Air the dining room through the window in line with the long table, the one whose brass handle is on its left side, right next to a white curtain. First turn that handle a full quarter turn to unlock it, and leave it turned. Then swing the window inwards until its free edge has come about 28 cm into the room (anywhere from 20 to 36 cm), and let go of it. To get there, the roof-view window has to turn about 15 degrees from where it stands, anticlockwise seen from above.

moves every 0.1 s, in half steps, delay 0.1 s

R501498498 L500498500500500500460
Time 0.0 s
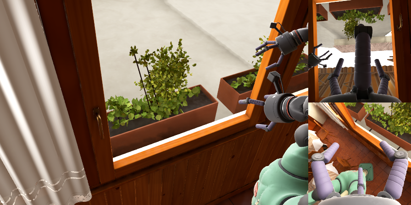C541 R614658509424565508500488599102e727651460 L580649418469565570427531439102e648649316

L493504500502496497460
R505500496 L480512502504490489460
R510502492498498499500 L466522503509480480500
R514504488498498496500 L453530505512474472500
R516506484496498495500 L444536504516470470461
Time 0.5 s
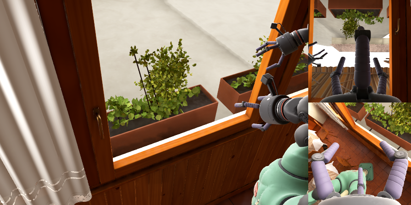C541 R615658508425565507500489599102e728652460 L575652418469565570436541435076e649648319

R516506484496498495500 L439538505517468468500
R515506486 L436540506518468466500
R512502488498498496500 L434542505518466466500
R510500492 L434542505518466466500
R505500496 L433542507518466469500
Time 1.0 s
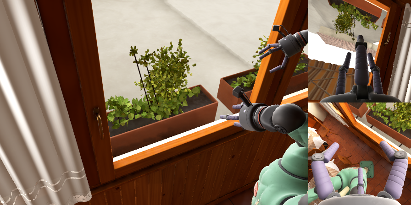C541 R617660505426568505498491600102e729653460 L562661420469564571465562429054e648643326

L430544508518468469500
L430544508518468469500
L429544507518468469500
L429546507521468468500
L426546507521468468500
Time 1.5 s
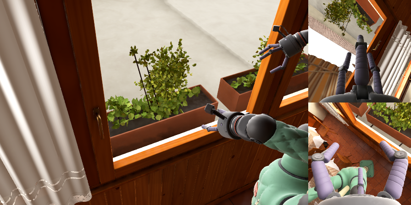C541 R617660505427568504498491600102e730653459 L547671422468562572498575434054e641640334

L425546509523466469500
L425548509523468469500
L424548511522468471500
L424548511524468472500
L423548512525468470500
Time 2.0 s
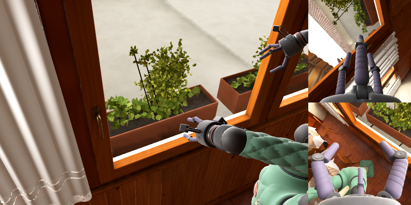C541 R617660505427568504498491600102e730653459 L530681424464558574530582451054e630638341

L422550514526470471500
L419550515526470471500
L419550515526470471500
L418550517527470470500
L417550518529472471500
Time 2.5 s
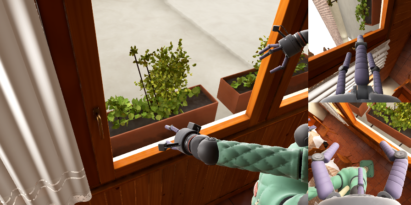C541 R617660505427568504498491600102e730653459 L513692428461552576556579475054e615640347

L416548520531472472500
L415550522531472472500
L414550523531474472500
L415550526531474472500
L413550530532476473500
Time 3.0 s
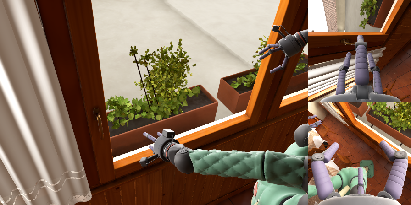C541 R617660505427568504498491600102e730653459 L495704433456544578575566504054e597647353

L413548532534476474500
L413548537534476474500
L412546539534476474500
L412546543535478472500
L411546547535480472500
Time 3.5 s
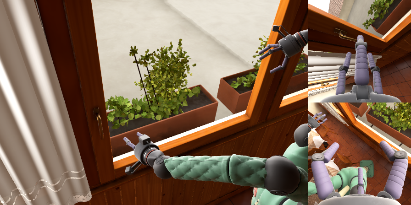C541 R617660505427568504498491600102e730653459 L475715441451535580584545531054e579659361

L413546553535480472500
L411542559535480472500
L413540565536482470500
L414536570538482471500
L417536577538484471500
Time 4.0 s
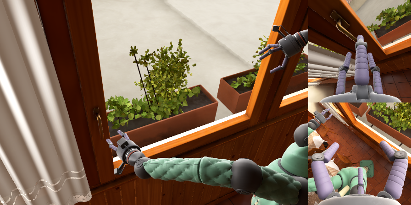C541 R617660505427568504498491600102e730653459 L456725453448526581585516550054e563676372

L424530578529486478500
L435526575
L450516565508496495500
L462510552
L477502535
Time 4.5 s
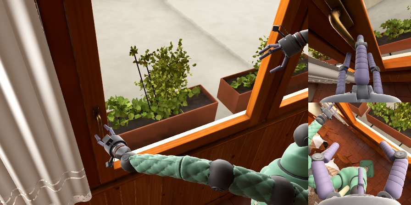C541 R617660505427568504498491600102e730654459 L442732468446522581583500556054e554694386

hold
hold
L502494501
hold
L503496499
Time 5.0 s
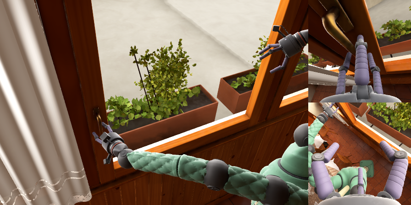C541 R617660505427568504498491600102e730654459 L441732471445521581583500556054e553698388

hold
hold
R505496496 L505494496
R505494496 L505492496
R505494496
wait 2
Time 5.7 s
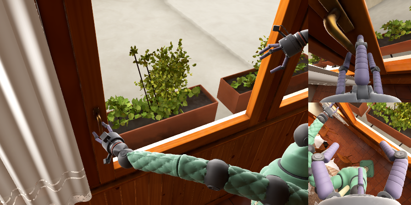C541 R618660505427568504498491600102e730654459 L441731471445521581583500556054e553697388

L501500503502500501460
L499502506502500501460
L499502506500500500460
hold
hold
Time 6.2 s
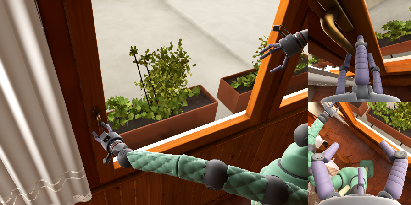C541 R617660505427568504498491600102e730654459 L440732472445521581583500556042e552699389

L505498499501500498460
L509496501504500493475
L516496505509500485500
L527494509515500471500
L532492512518500462500
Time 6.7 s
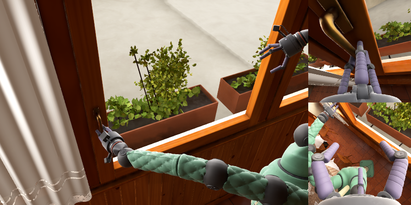C541 R617660505427568504498491600102e730654459 L442732473447522582582492556024e553697389

L536488514521500457500
L537486515522500455500
L536484514522500455500
L536482514521500457500
L534478513521500457500
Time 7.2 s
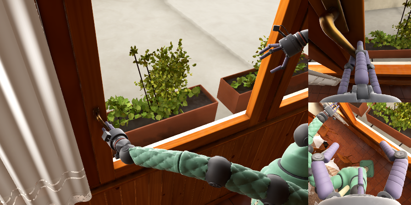C541 R618660505427568504498491600102e730654459 L448730476454526585574458552024e554693388

L534476513522500455500
L532474512522500455500
L532472512522500455500
L531470511521500457500
L529468510521500457500
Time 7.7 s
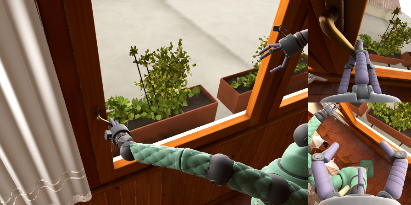C541 R617660505427568504498491600102e730654459 L454725478463526589555429544024e555689388

L527466509521500457500
L524464510521500457500
L523462509522500455500
L519462507524500456500
L518460506523500458500
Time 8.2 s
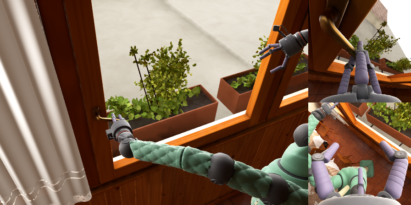C541 R617660505427568504498491600102e730654459 L458718480471523593528409531024e555689388

L516460505523500458500
L514458504524500456500
L512458503523500458500
L508462502520500463500
L508468502516500470500
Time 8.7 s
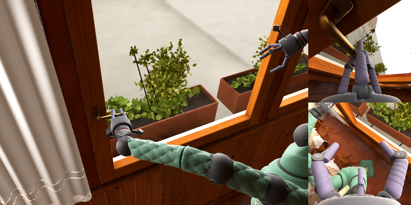C541 R617660505427568504498491600102e730654459 L460711481477517596499402517024e554690389

L506478501511500481500
L506486501506500490500
hold
hold
hold
L514490488503498495500
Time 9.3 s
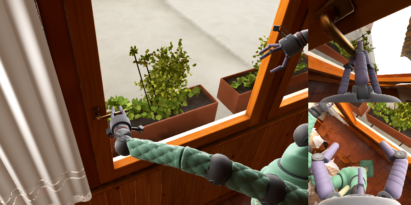C541 R617660505427568504498491600102e730654459 L459710481478516596492401514024e554691389

L522490471503496495500
L537490445504492498500
L549490422504490498500
L562490404502488497500
L569490395502486497500
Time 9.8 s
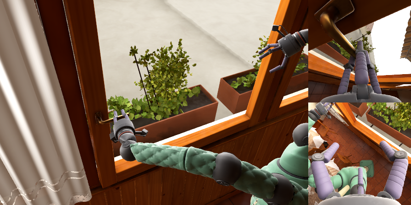C541 R617660505427568504498492600102e731654459 L465709470473515595491401513024e560676378

L572490394502488497500
L572490398502488497500
L572490406502488497500
L573490408502488497500
R503498502 L575490409502488497500
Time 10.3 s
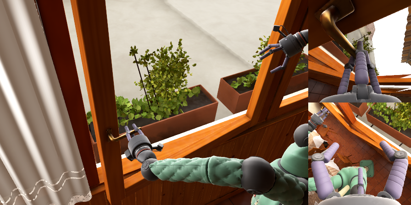C541 R617660504427568504498491600102e730654459 L479709448463515592490401511024e574660361

L576492410501488498500
L576492415501490498500
L571492423501490498500
L555492442
L540492463502496497500
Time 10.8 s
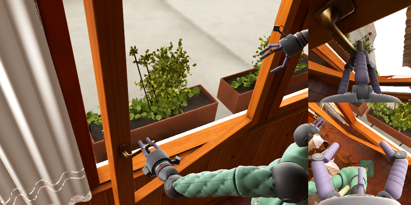C541 R618659504427568504498491600102e730654460 L493709430455515588489401511024e589651351

L521492484
hold
hold
hold
hold
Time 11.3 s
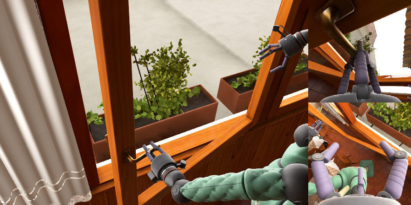C541 R617660504427568504498491600102e730654460 L495709428455515588488401511024e591650349

hold
L506492501501500498540
L506492501501500498540
L506492501502500497540
L504492500501500498540
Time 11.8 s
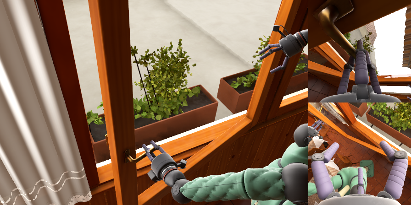C541 R618660504427568504498491600102e730654460 L496709428455515588488401510041e591650349

L501496498501500498529
hold
hold
hold
L514494485
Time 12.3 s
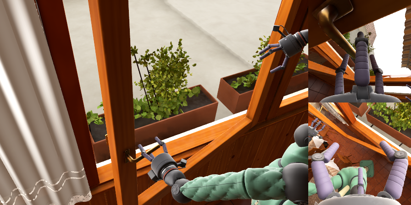C541 R617660504427568504498491600102e730654460 L495709428455515588487401510070e591650349

L532488461e526482480
L554484432e547472468
L573480408
L580478401
L578478404
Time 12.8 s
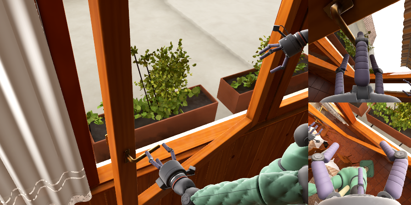C541 R617660504427568504498491600102e730654460 L506706414454515588487401510070e602645343

L562482427
L537490457
hold
hold
hold
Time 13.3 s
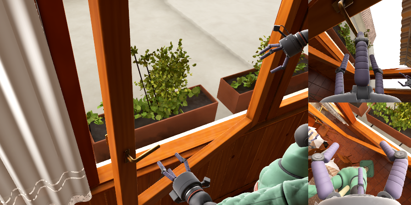C541 R617660504427568504498491600102e730653460 L513704405455515588487401510070e609642340

hold
hold
hold
hold
hold
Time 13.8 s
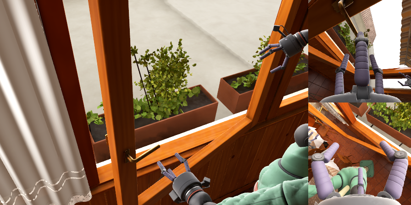C541 R618660504427568504498491600102e730654460 L513704405455515588487401510070e610642340

hold
L503496499
hold
hold
hold
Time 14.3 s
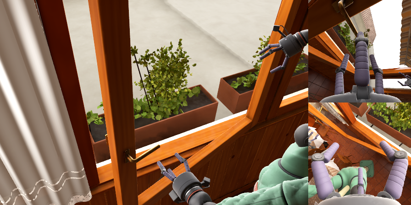C541 R617660504427568504498491600102e730654460 L513704405455515588487401510070e610642340

hold
hold
hold
hold
hold
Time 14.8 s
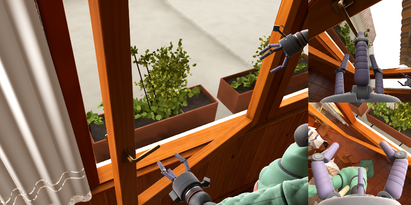C541 R618660504427568504498491600102e730654460 L513704405455515588487401510070e610642340

done
